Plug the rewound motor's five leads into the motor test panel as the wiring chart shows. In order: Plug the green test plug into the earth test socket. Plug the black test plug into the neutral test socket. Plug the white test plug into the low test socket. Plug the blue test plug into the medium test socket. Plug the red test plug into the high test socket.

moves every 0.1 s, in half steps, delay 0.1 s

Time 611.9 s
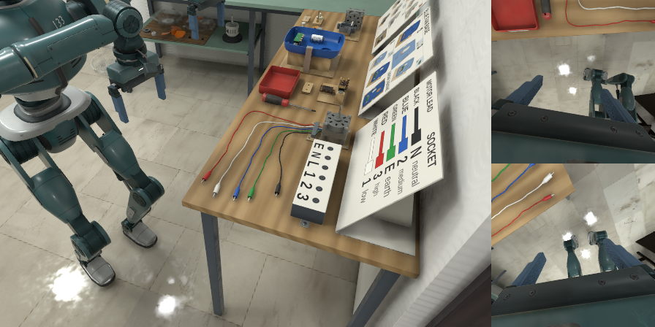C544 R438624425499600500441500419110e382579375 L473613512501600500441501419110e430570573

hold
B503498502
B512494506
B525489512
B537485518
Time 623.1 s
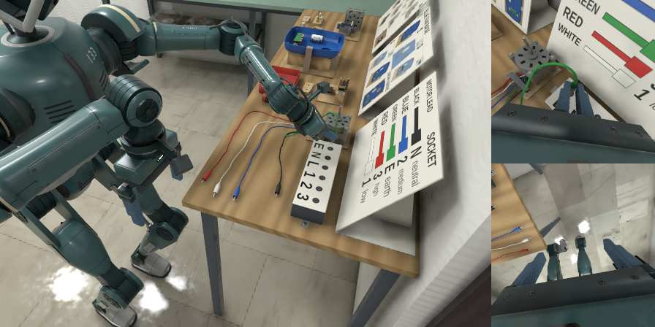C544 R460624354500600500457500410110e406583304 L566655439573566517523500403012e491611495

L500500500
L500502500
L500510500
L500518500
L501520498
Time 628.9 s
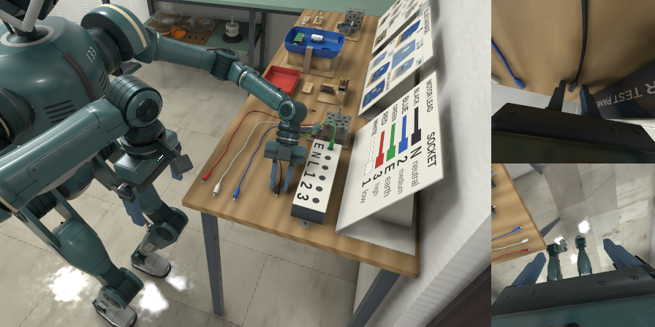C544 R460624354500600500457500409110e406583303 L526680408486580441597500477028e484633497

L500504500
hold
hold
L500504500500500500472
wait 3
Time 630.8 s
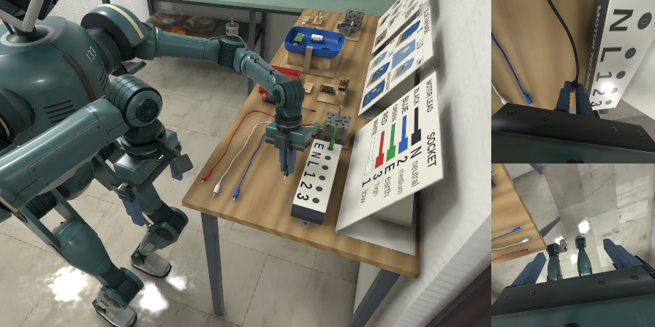C544 R460624354499600500457500410110e406583303 L532665414510597478581479445012e490621492

L543464527536526462500
L545468528534526464500
L549472529536526465500
L552476529537526463500
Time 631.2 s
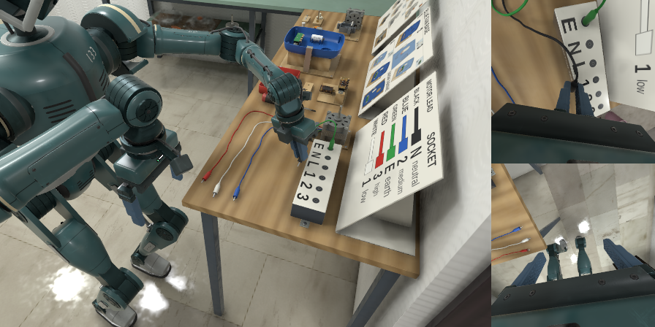C544 R460624354500600500457500409110e406583303 L542658420535594500561477424012e493613488

L556480527536526462500
L557486526534528464500
L554494523534526466500
L548500521534524466500e501494498
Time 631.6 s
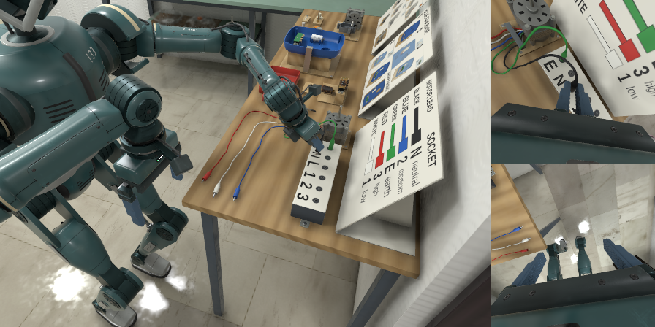C544 R460624354500600500457500409110e406583303 L554654426560579514539487409012e493610487

L539502513529522470500e499498504
L527504508521518476500e499502504
L516506506512510486500
L506502502505504494500
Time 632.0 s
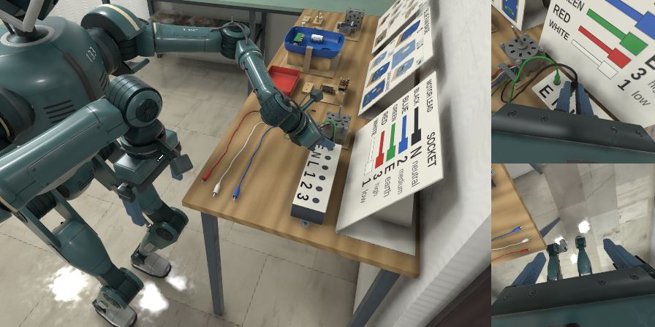C544 R460624354500600500457500410110e406583303 L562654428577562518523499403012e493609488

hold
hold
hold
L500518500
L500532500
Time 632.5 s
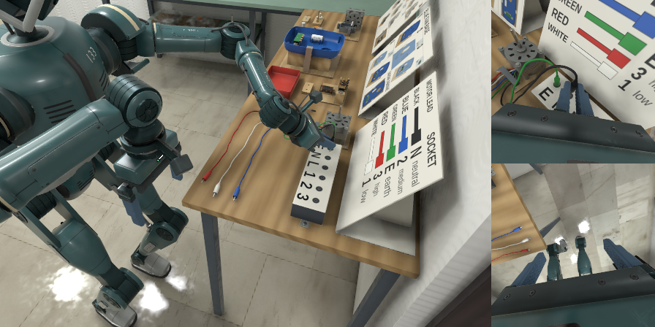C544 R460624354500600500457500410110e406583304 L562654429578560518523500403012e493610488

L500530500
L498520499
L498516499
L500518500
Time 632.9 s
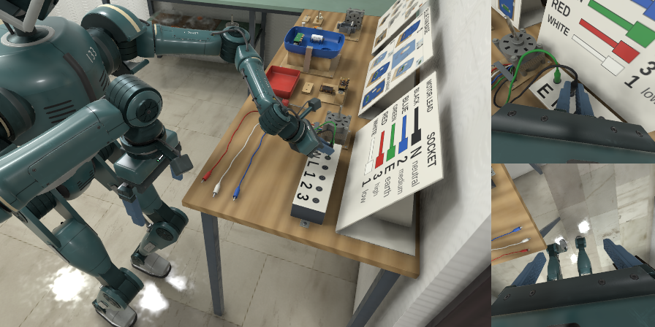C544 R460624354500600500457500410110e406583304 L562660429578560518523500403012e493612487

L500524500
L502528501
L502528501
L502532501
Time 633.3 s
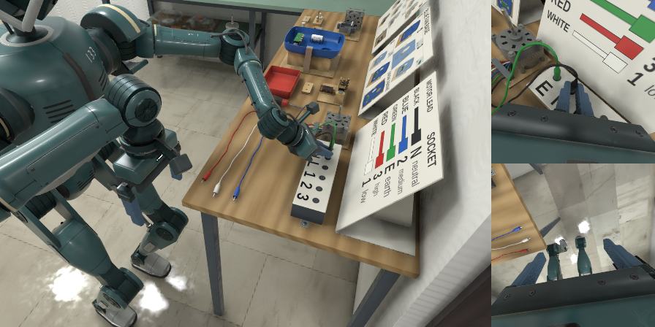C544 R460624354500600500457500409110e406583303 L562663428579559518523500403012e493614487

hold
L500520503
L500514503
L502508501
